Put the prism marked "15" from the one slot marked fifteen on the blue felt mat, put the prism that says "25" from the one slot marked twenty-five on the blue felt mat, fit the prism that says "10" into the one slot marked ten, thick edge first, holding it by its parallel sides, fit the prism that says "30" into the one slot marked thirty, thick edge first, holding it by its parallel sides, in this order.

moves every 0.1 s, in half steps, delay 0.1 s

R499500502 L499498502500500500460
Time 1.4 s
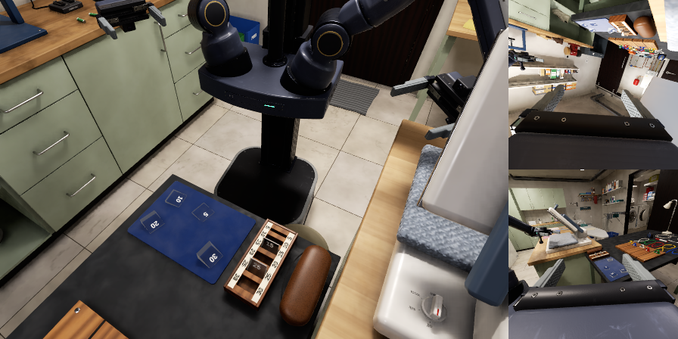C548 R431579429559507420420499441110e435519515 L572593368404507473528512405110e611540443

L487502507497502497460
L467506518490506494460
L444512531483512490500
L427516539480518484500
R500498502 L417520541477520481460
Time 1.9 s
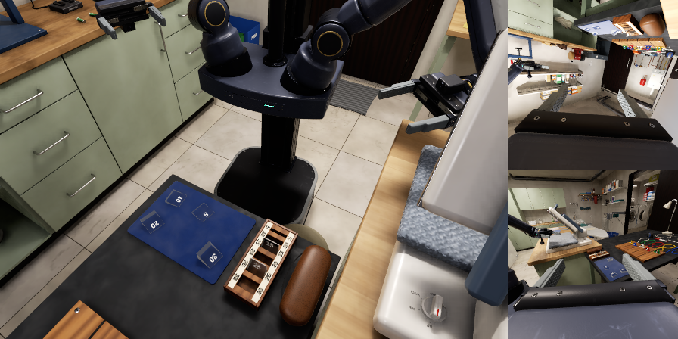C548 R431579429559507420420499441110e434519515 L564595372403510478522503403089e610538443

L419522539474520480470
L421522538472522480500
L426520533472522480500e485488499
L431520528472522480500
L440520523474520480500
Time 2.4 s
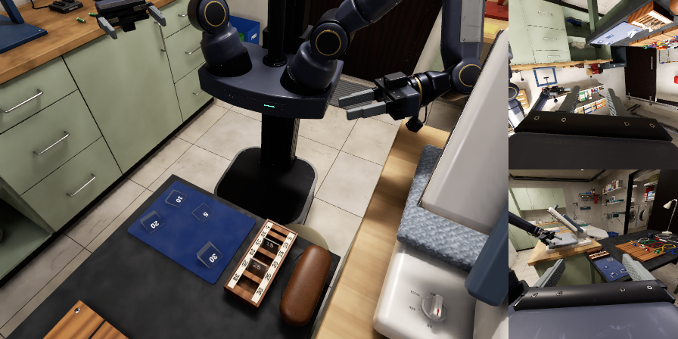C548 R431579429559507420420499441110e435519515 L543601381403524492502477403051e604534443

L441520521474522480500
L446520515475520482500
L450520513472520480500
L455520509472520480500
L458520504472522480500
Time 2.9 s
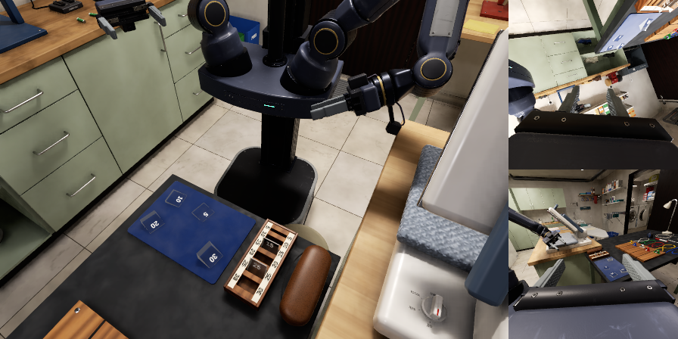C548 R431579429559507420420499441110e435519515 L528607385409541502478456413051e600532440

L461518499474522480500
L466516496475520482500
L468518494473520482500
L471518491472520480500
L474518486472520480500
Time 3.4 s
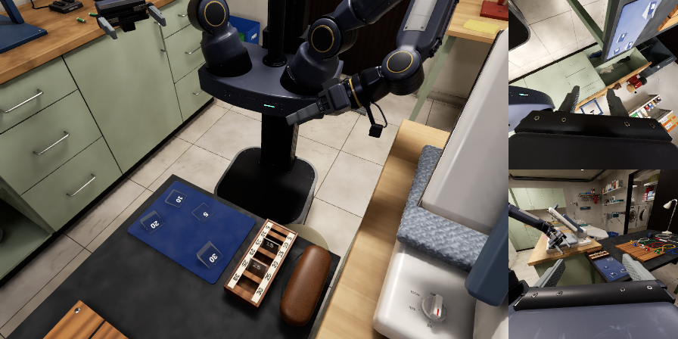C548 R431579429559507420420499441110e435519515 L518612384418557508453443433051e598532435

L479516483473520482500
L481518480472520480500
L482516478474520480500
L483516473474520480500
L488516470472520480500
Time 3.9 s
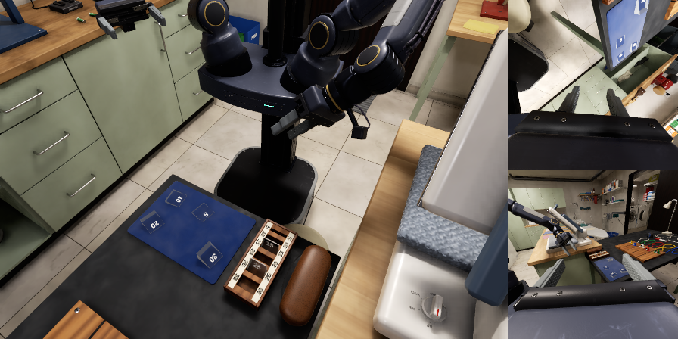C548 R431579429559507420420499441110e435519515 L513617379432573506432440458051e594533428

L490516467472522480500
L491514465473520482500
L492514461473520482500
L494514458472520480500
L494514458472520480500
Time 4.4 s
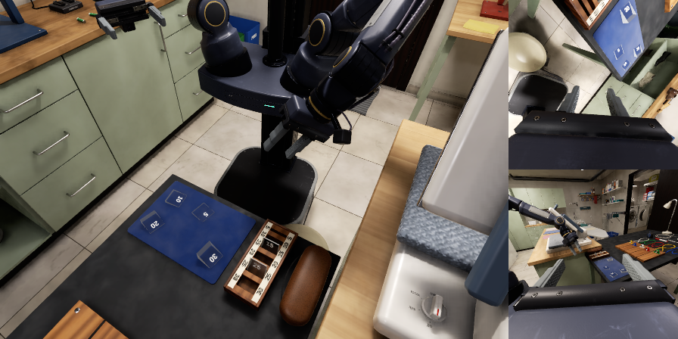C548 R431579429559507420420499441110e435519515 L510622368446584499417446487051e589535421

L497512453472520480500e479510472
L498512451473520482500
L498514449473520482500
L499514447472522480500
L499512445472522480500
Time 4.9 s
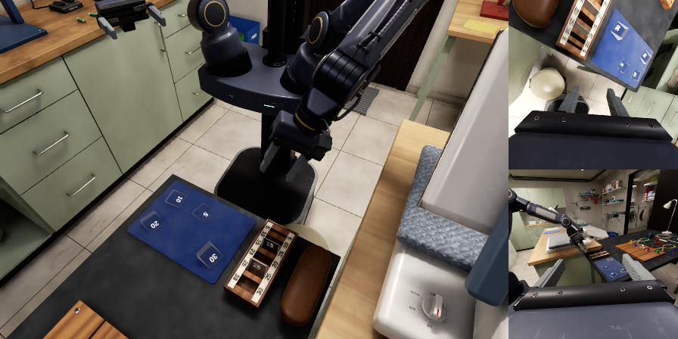C548 R431579429559507420420499441110e435519515 L509626355460590486409462516051e583537414

L500512442472520480500
L500512442473520482500
L500510440473520482500
L500510440472520480500
L498508443475518482500
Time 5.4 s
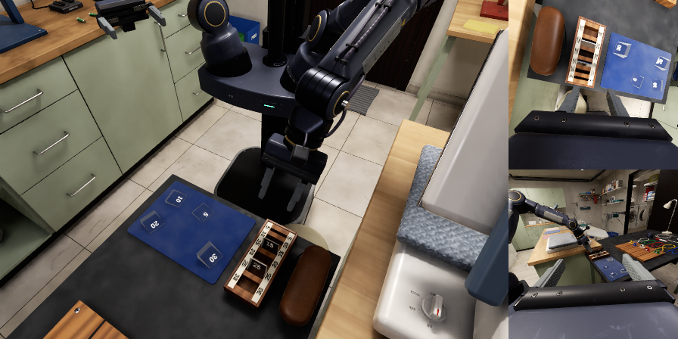C548 R431579429559507420420499441110e435519515 L509629339472591470410485540051e575540407

L499506453480514486500
L500504467485510491500
L501502481490506494500
hold
hold
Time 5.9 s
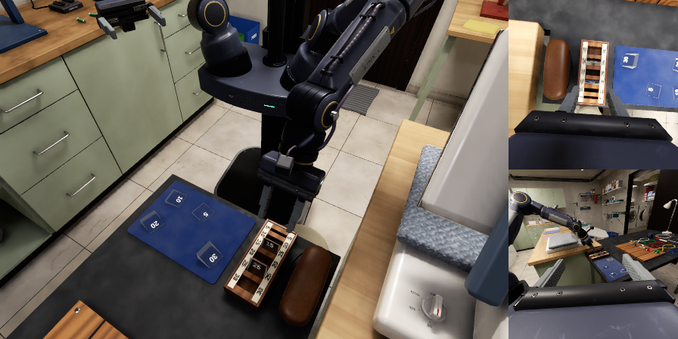C548 R431579429559507420420499441110e435519515 L508631329477589460414500551051e570542403

hold
hold
hold
L503496503
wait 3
L497518495
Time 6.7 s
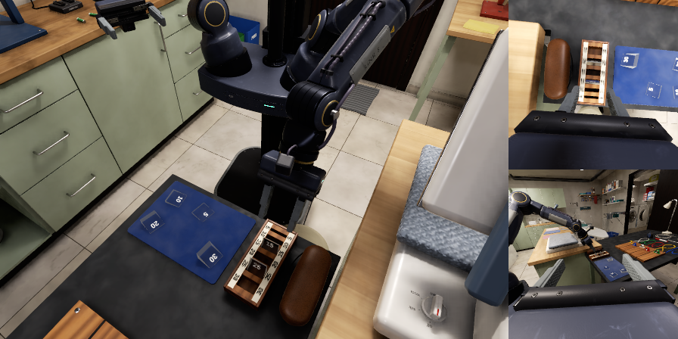C548 R431579429559507420420499441110e435519515 L509631330477589460414501550051e570542403

L493538487
L491550482e490536467
L491548480500500502500
L492538483
L495528489
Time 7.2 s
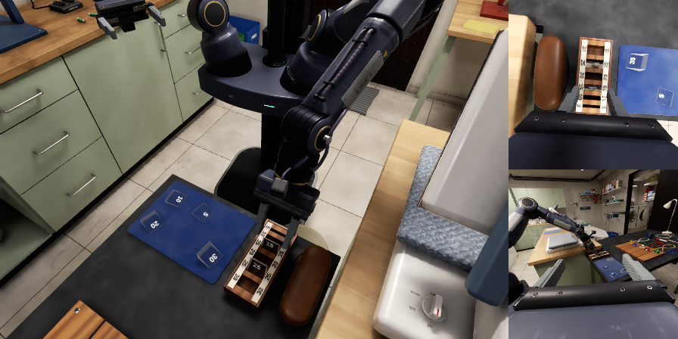C548 R431579429559507420420499441110e435519515 L507641325477589461414500550051e568548397

L497512495
hold
L500498502
L500498502500500500460
L500498502500500500460
L500498502500500500460
hold
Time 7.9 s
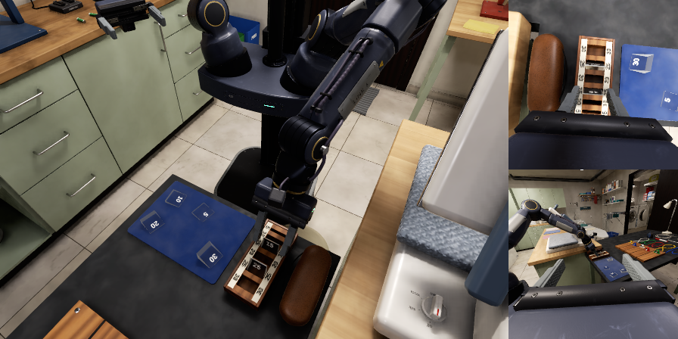C548 R431579429559507420420499441110e435518515 L506644324477589461414500550051e567551395

L500498502500500500460
L500500502500500500490
L500496502500500500490
L500486502500500500490
L500474502
L500464502
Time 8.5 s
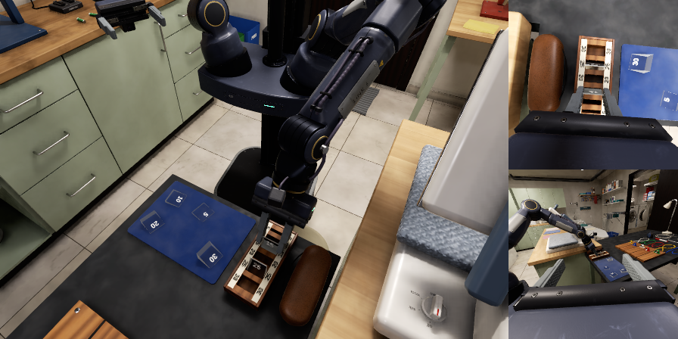C548 R431579429559507420420499441110e435518515 L506643324477589461414500550036e567551395

L500462502
L500466502
L502472501
L500484502
hold
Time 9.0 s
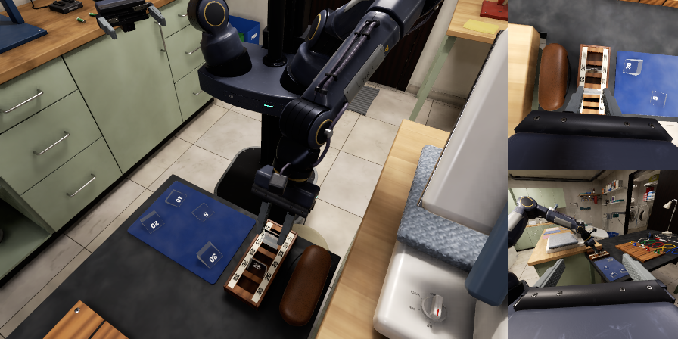C548 R431579429559507420420499441110e435518515 L506634324477589461414500550036e568547398

L500498500
hold
L497498503
L480500509
L454500515
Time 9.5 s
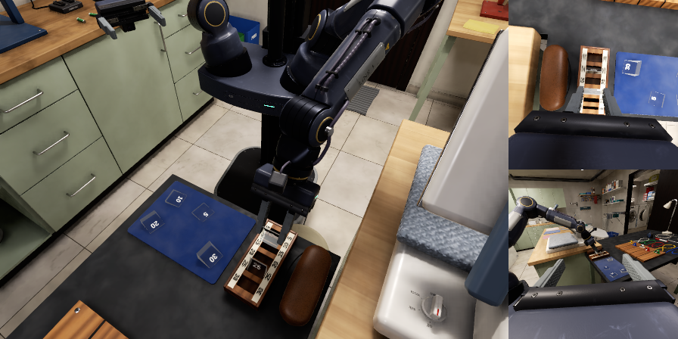C548 R431579429559507420420499441110e435518515 L506634324477589461414500550036e568547398

L425500521
L404502528
L394502530e427510489
L390502531e423514490
L388502532e420516493
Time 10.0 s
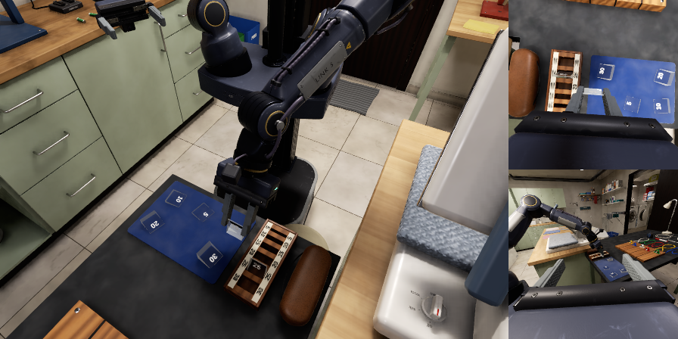C548 R431579429559507420420499441110e435519515 L486635329477589461414500550036e554548396

L390504531e419518497
L400512529e421526497
L414524526
L451536516
L481540507
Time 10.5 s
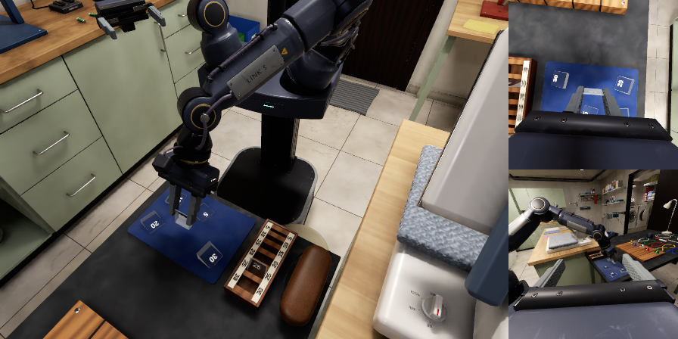C548 R431579429559507420420499441110e435519515 L458638337477589461413500550036e534553395

L502528500
L504514501500500500515
hold
L500500502
hold
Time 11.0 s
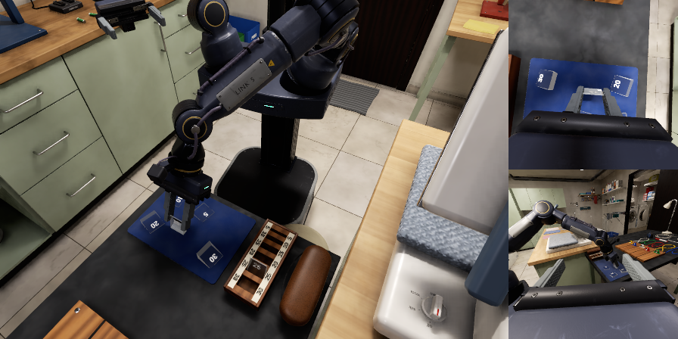C548 R431579429559507420420499441110e435519515 L456644337477589461414500550038e530556395

hold
hold
L505478503
L509458502
L527448493
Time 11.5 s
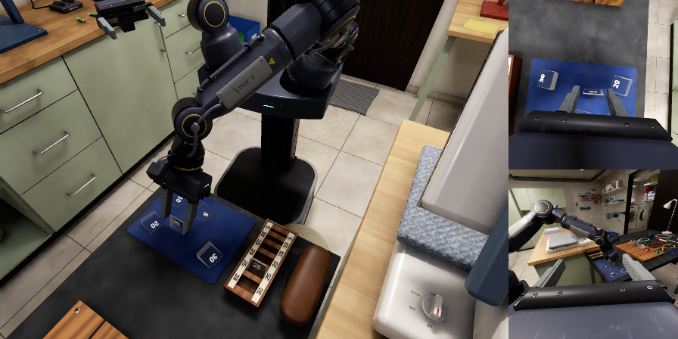C548 R431579429559507420420499441110e435519515 L456642337477589461413500550051e530556395

L549454482499500502500
L574470467
L587490460
L592500456e567502487
L588500457498500500500e565506490
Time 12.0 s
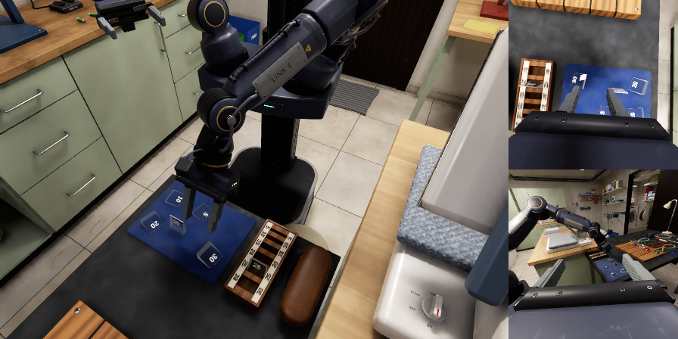C548 R431579429559507420420499441110e435519515 L472634330476589460414499550051e543550395

L592500454
L588500457498500500500
L585498460498500500500
L572500468
L553500474
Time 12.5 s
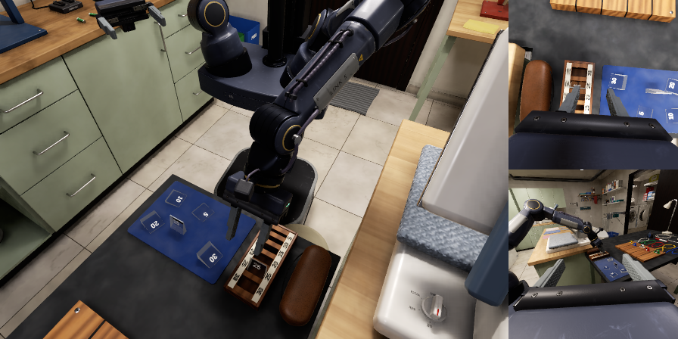C548 R431579429559507420420499441110e435519515 L495635319476588459414500550051e559551394

L535498483
L517498494
L506498499498500500500
hold
hold
